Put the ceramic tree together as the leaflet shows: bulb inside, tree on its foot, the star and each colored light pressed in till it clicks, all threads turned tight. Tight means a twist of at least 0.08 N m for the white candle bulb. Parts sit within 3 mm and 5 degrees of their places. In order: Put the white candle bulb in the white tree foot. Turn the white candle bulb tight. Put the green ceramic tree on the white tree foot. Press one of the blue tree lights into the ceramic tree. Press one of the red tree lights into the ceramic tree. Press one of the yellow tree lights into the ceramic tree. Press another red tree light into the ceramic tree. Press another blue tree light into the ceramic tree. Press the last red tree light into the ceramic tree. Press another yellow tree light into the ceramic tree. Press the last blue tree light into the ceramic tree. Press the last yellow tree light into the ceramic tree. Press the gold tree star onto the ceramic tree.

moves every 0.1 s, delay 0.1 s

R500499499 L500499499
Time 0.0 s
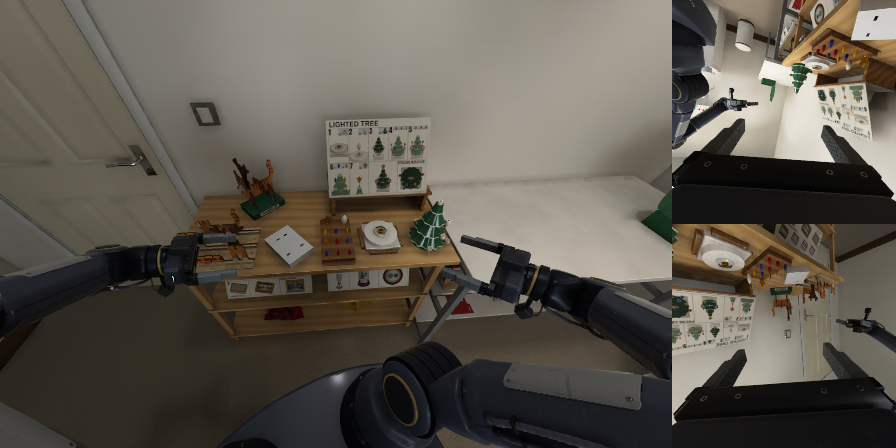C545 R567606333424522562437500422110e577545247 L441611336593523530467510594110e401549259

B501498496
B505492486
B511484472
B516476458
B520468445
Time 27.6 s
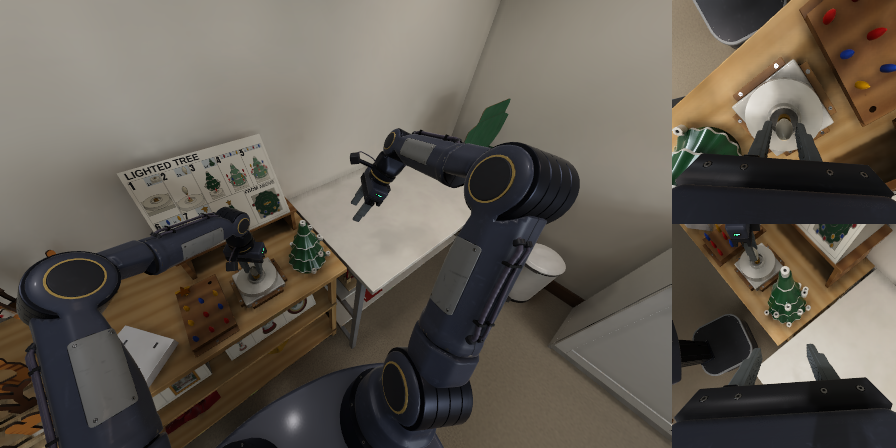C545 R515620383456590498497500600064e558544311 L432666360500600500400500508035e404577293

L500499499500487500500
L500499499500472500500e502499501
L500499499500458500500
L499500499500448499500
L499499499500443500500
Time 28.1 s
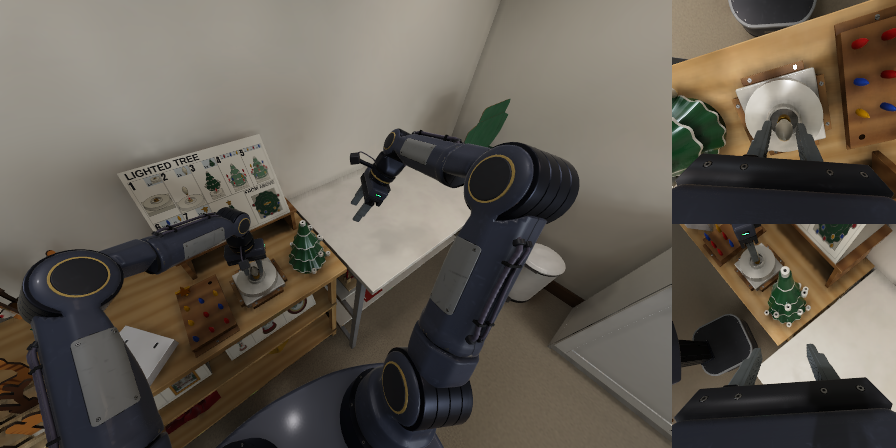C545 R515620383456590498497500600064e558544311 L432667360500600500407500464035e406576293

L500499499500441500500
L500499499500441500500
L500499499500442500500
L500499499500443500500
L500499499500442500500
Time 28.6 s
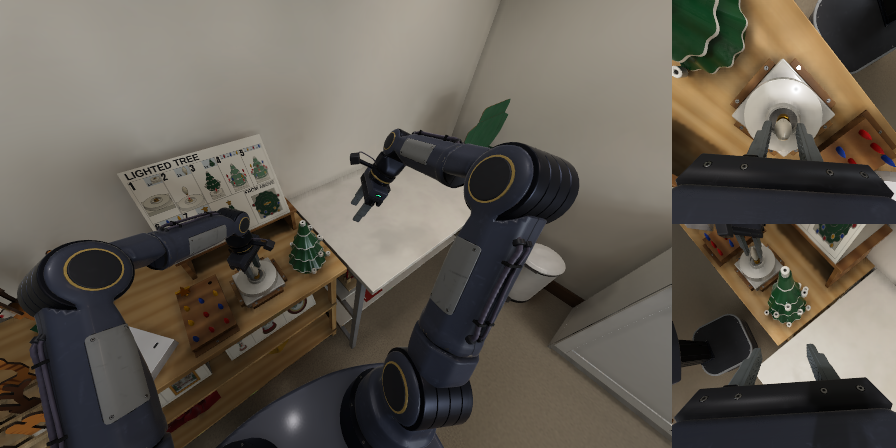C545 R515620383456590498497500600064e558544311 L432666360500600500486500401035e412571293

L499499499500441500500
L500499499500441500500
L500499499500443500500
L500499499500443500500
L499499499500443500500
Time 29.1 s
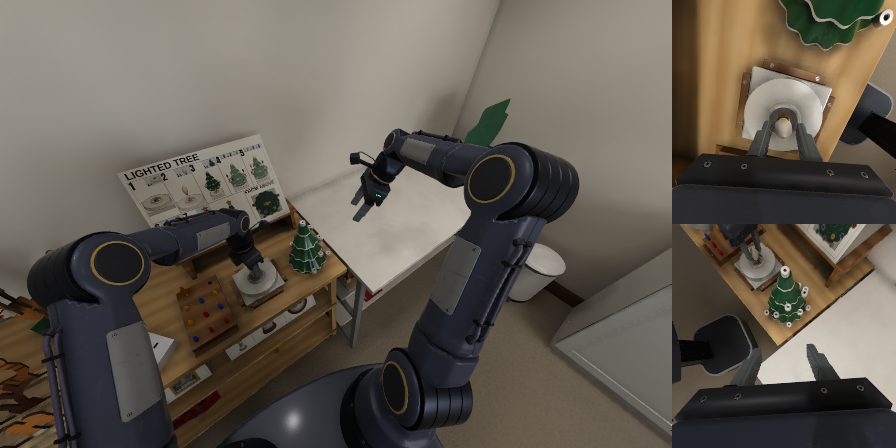C545 R515620383456590498497500600064e558544311 L432666360500600500579500439035e420566294

L499499499500442500500
L500499499500441500500
L500499499500443500500
L500499499500441500500
L499500498500441500500
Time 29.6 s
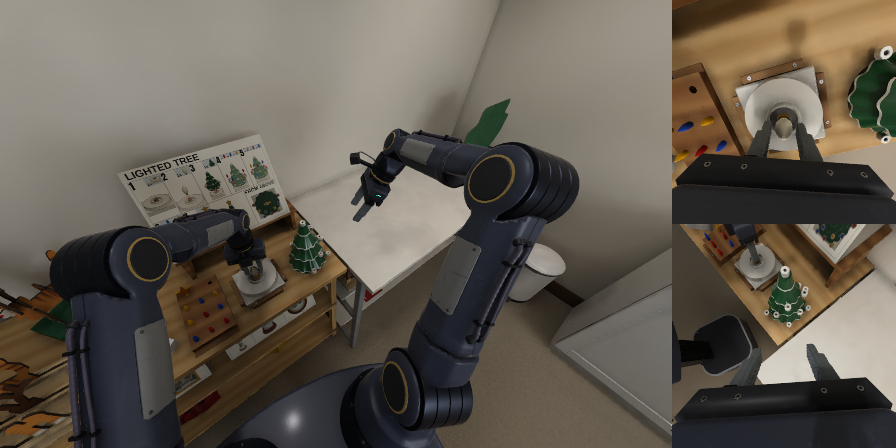C545 R515620383456590498497500600064e558544311 L432666360500600500588500548035e431563295

L500500498500442500500
L500500499500442500500
L500499499500441500500
L499499499500442500500
L499499499501443500500
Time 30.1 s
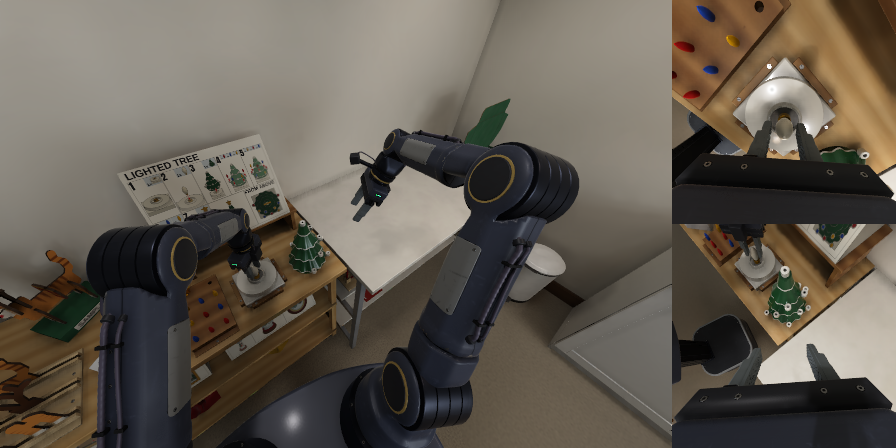C545 R515620383456590498497500600064e558544311 L432666360500600500512500599035e439563296

L500499499501442500500
L500499498500442500500
L499499499500442500500
L499500499500442500500
L500499499500443500500
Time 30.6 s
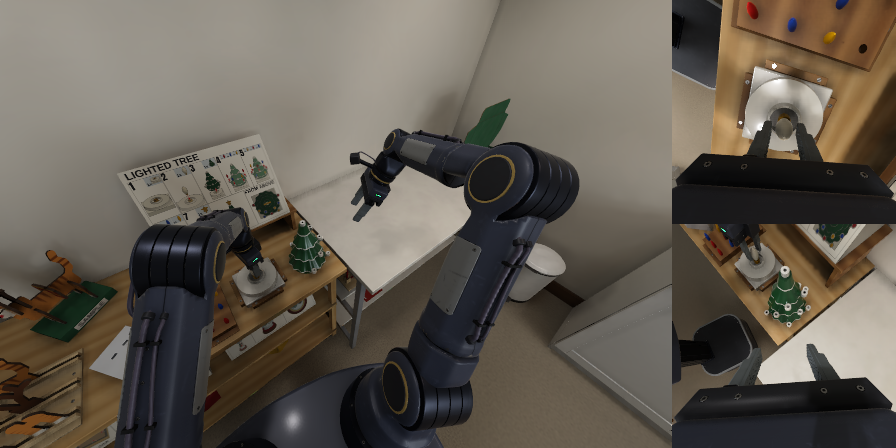C545 R515620383456590498497500600064e558544311 L432666360500600500420500560035e449564297

L500499498500448500500
L500499499501458500494
L499500499500473500500
L499500499
L499499499500498500500
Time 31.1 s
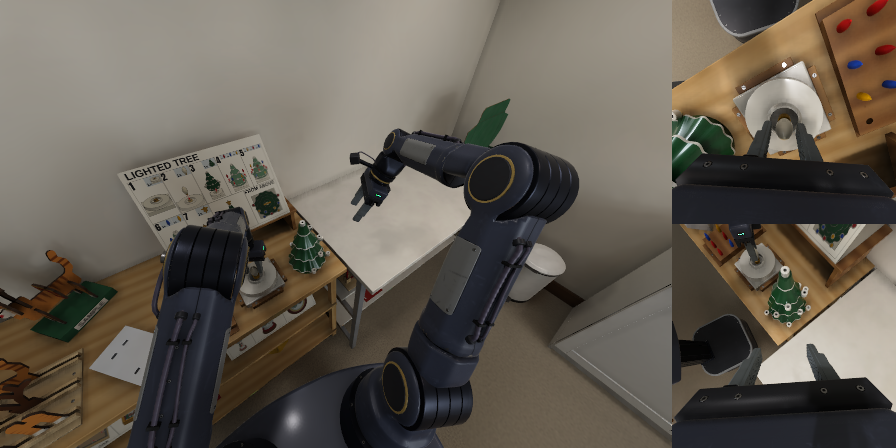C545 R515620383456590498497500600064e558544311 L432666360500600500400500491033e457566298

L500499498501500500494
hold
L500499499500500500494
hold
L500499498500501500500
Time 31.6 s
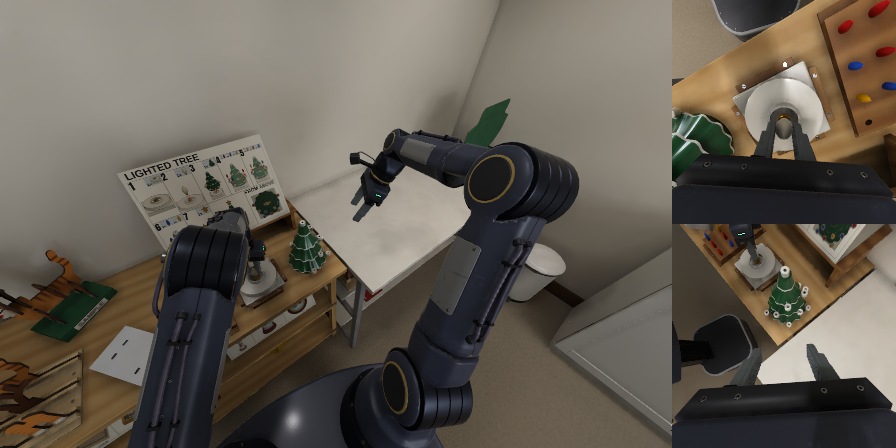C545 R515620383456590498497500600064e558544311 L432666360500600500400500491023e457566298

L500499498500513500500
L500499498500528500500
L500500498500542500500
L500500498500552500500
L500500498500558500500
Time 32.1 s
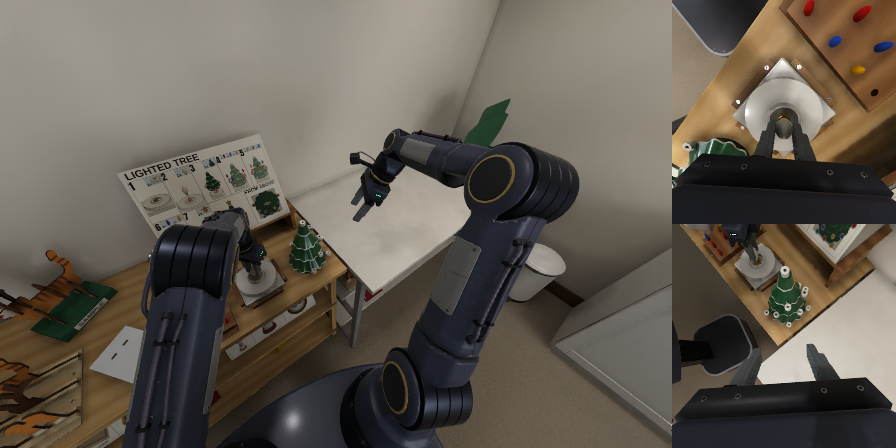C545 R515620383456590498497500600064e558544311 L432666360500600500406500535023e454565297

L500500498499560500500
L500500498499559500500
L500500498500559500500
L500500498500558499500
L500500498500559499500
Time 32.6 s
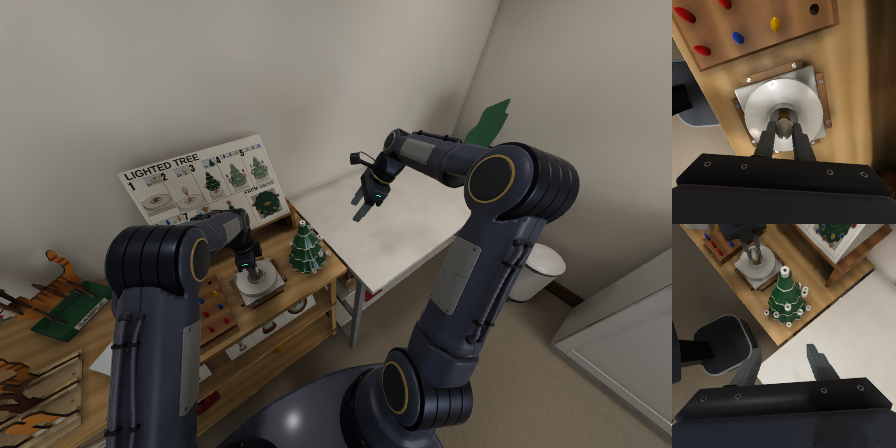C545 R515620383456590498497500600064e558544311 L432666360500600500485500599023e444563296

L500500498500559500500
L500500498500559500500
L500500498499559500500
L500500498499558500500
L500500498499559500500
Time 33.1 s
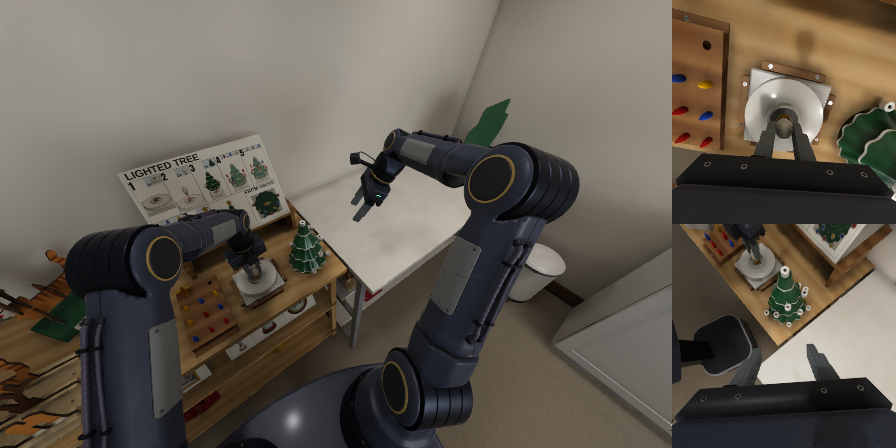C545 R515620383456590498497500600064e558544311 L432667360500600500579500561023e433563295

L500500498500559500500
L500500498500559500500
L500500498499559500500
L500500498499558500500
L500500498500558500500
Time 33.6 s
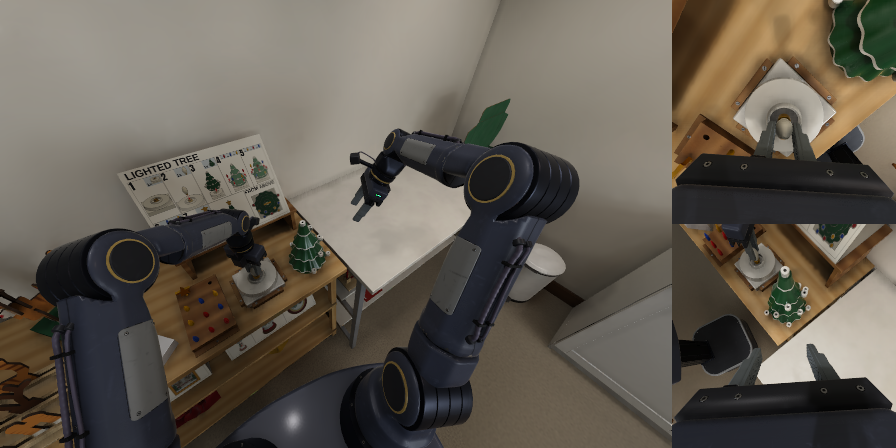C545 R515620383456590498497500600064e558544311 L432667360500600500592500460023e424565294

L500500498500558500500
L500500498500557500500
L500500498500557500500
L500500498500559500500
L500500498500559500500
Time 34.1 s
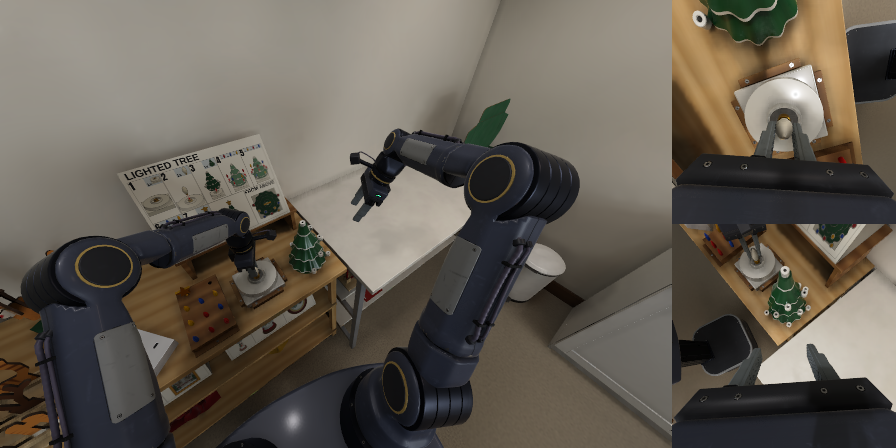C545 R515620383456590498497500600064e558544311 L432667360500600500512500401023e415569293

L500500498500560500500
L500500498500558500500
L500500498500558500500
L500500498500550500500
L500500498500542500500
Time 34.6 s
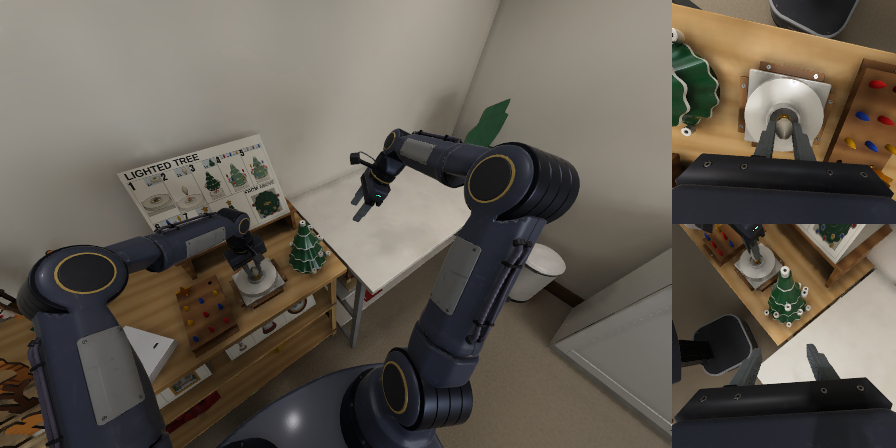C545 R515620383456590498497500600064e558544311 L432667360500600500420500440023e408573293

L500500498500531500500
L500500498500523500500
L500500498499516500500
L500500499499511500500
L500500499500507500500
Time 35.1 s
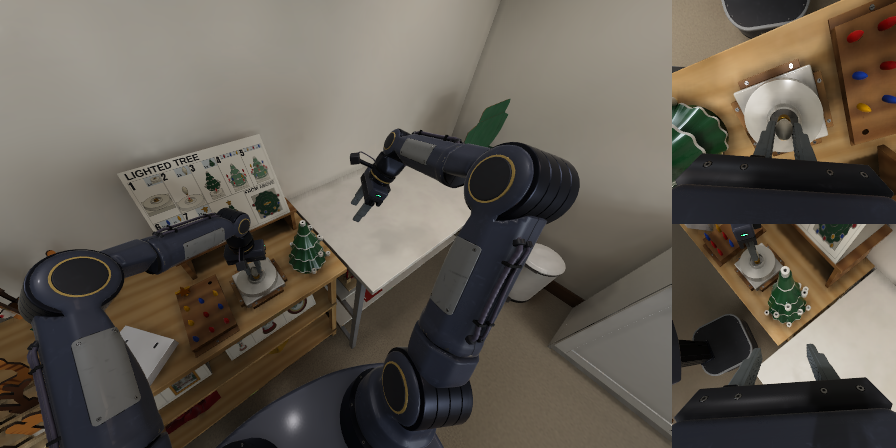C545 R515620383456590498497500600064e558544311 L432667360500600500402500481024e406576293

hold
hold
L500500499500501499516
hold
hold
hold
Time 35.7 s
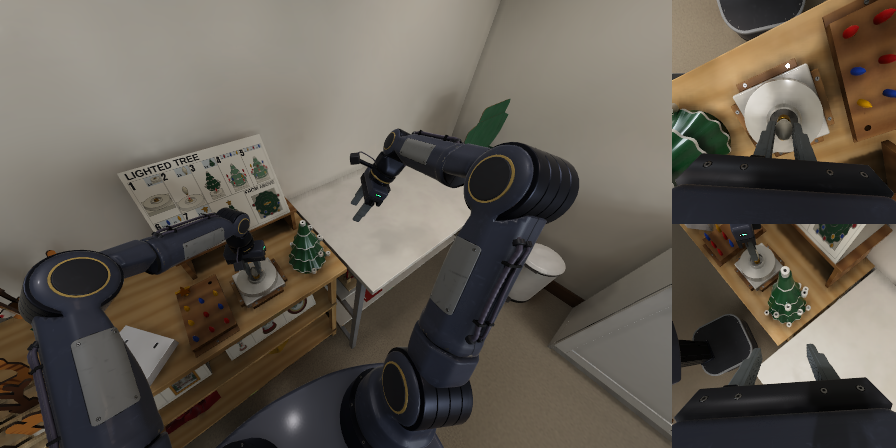C545 R515620383456590498497500600064e558544311 L432667360500600500401500485027e405577293

hold
hold
hold
L499492499500496500500
L499484499500490500500
L499475498501483500500
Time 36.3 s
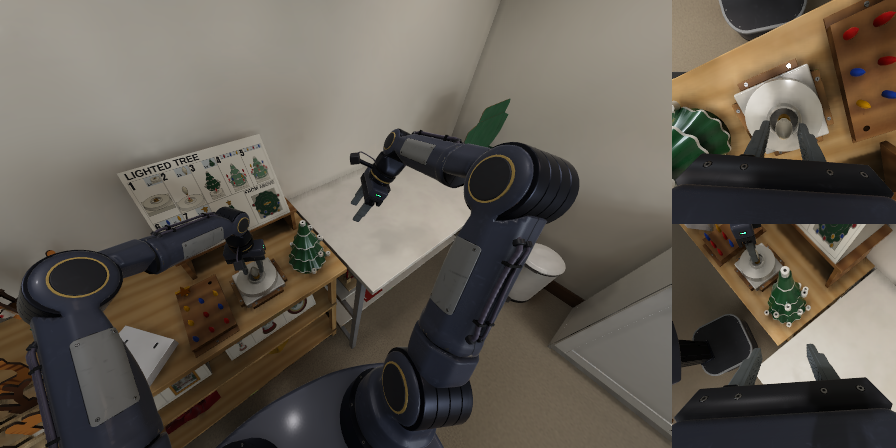C545 R515620383456590498497500600064e558544311 L432665360500600500402500482040e405576293

L499471497501477500500
L496472494501470500500
L491478489501463500500e499483485
L486484483503457499500
R499499499 L481486479505453498494
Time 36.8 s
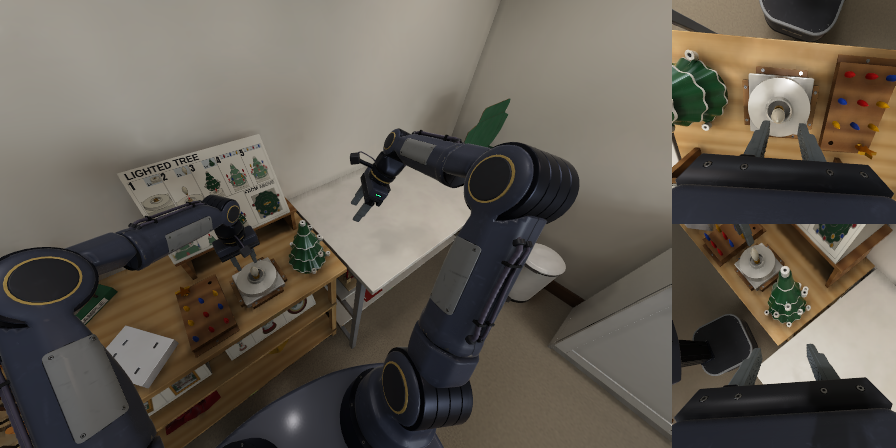C545 R515620383456590498497500600064e558544311 L429653357500600502424501435040e406567287

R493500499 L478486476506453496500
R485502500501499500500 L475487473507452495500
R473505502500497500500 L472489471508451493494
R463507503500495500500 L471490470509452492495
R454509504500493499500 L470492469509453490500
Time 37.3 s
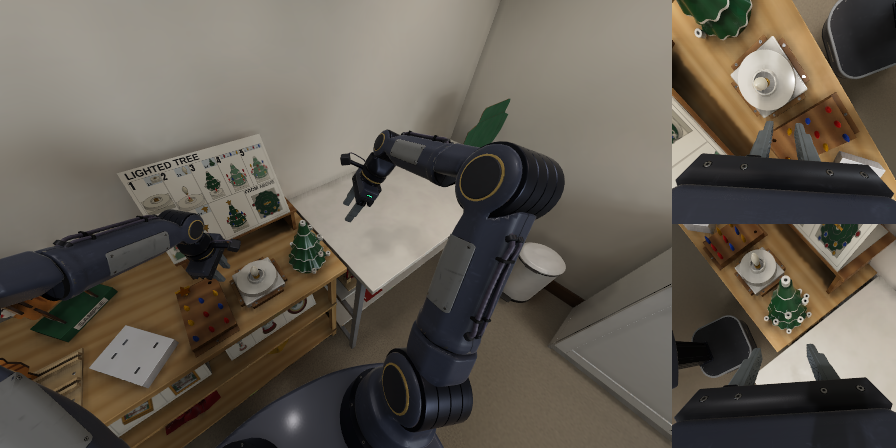C545 R507622384456590497494500600064e556545314 L417646344502599516502516401029e404553269

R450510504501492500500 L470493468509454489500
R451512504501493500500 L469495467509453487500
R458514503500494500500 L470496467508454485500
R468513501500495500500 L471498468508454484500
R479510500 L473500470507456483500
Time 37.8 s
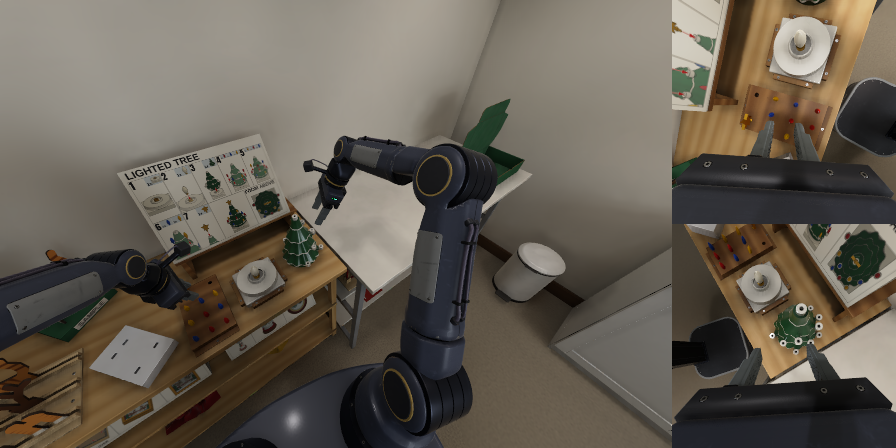C545 R483628387457590491481501598064e546551325 L401644327503594534578519441029e405543246

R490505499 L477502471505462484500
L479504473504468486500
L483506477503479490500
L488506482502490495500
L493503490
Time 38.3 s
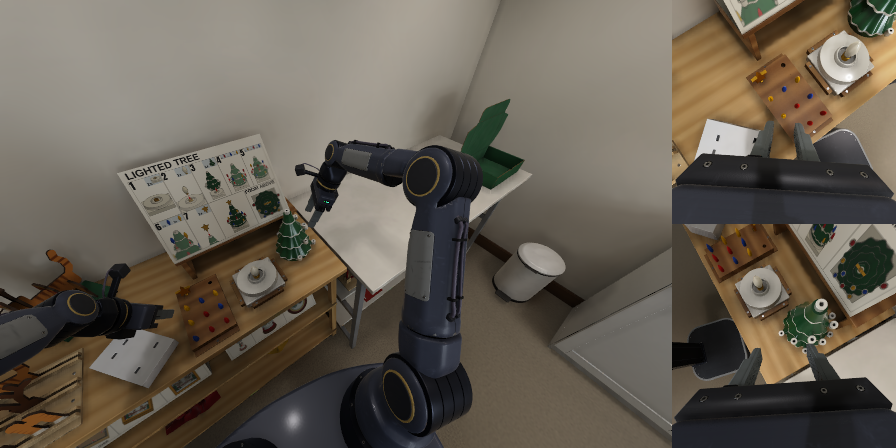C545 R479630387457590491480500598064e542553328 L390646314503590543600500493029e407541234

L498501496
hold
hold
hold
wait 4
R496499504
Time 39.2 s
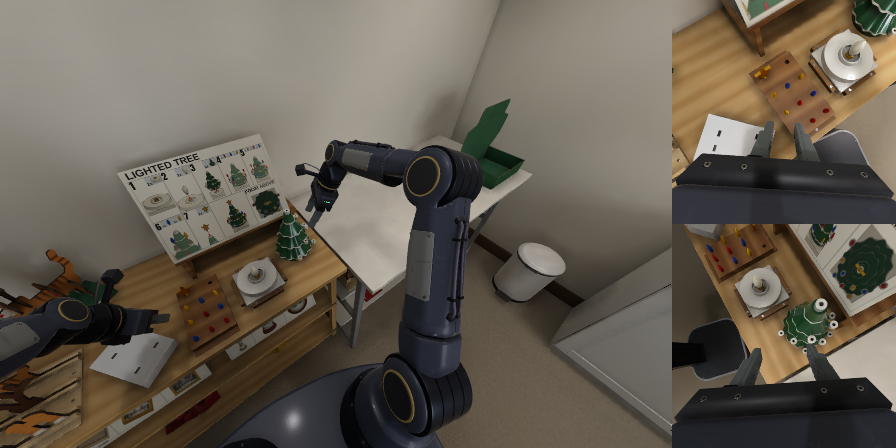C545 R479630387457590491480500598064e542553328 L389647313503590544600500494029e406541233

R491498509
R484497516
R479496521
R476498522
R477500520
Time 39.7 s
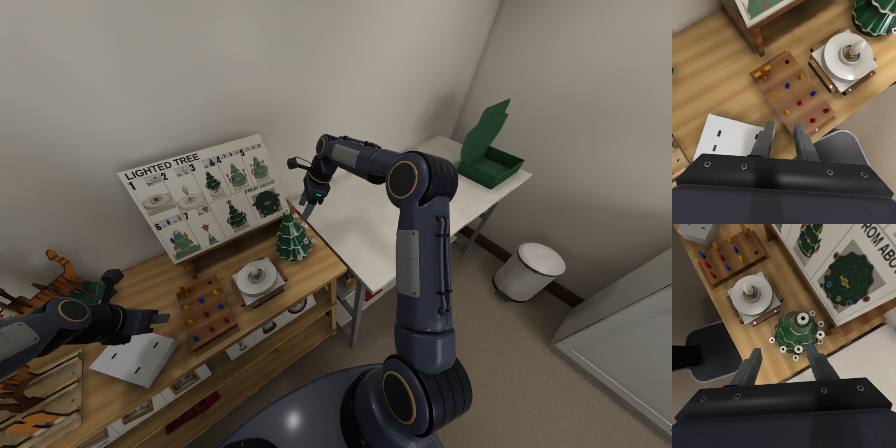C545 R472629394457590491480500598064e537557333 L389647313503590544600500494029e406541232

R482502515
R487503509
hold
hold
hold
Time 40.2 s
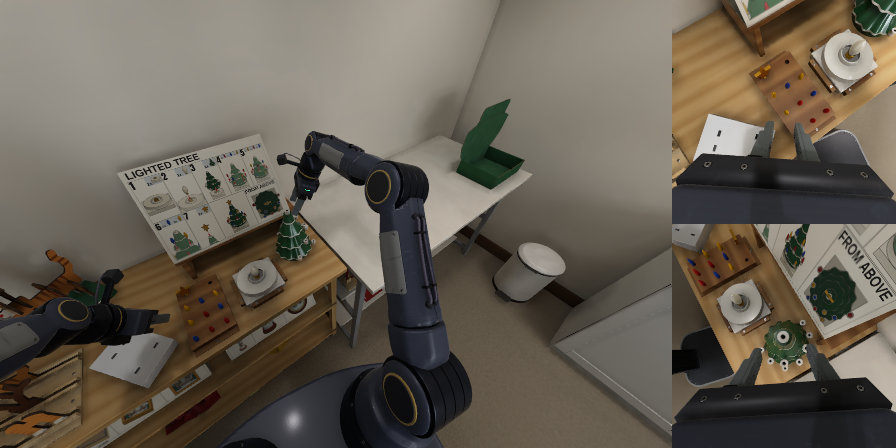C545 R465631400457590491480500598064e529565339 L389647313503590544600500494029e407541232

hold
hold
R500499499
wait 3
R498504499
R496510499
R493517498
R490520497
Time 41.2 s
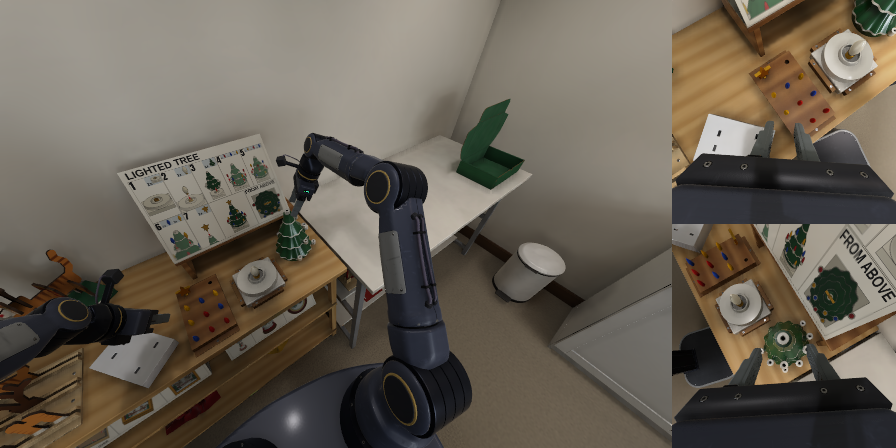C545 R463633400457590491480500598064e528566339 L389647313503590544600500494029e406541232

R489522496
R490520497
R492517497
R495511498
R498505499
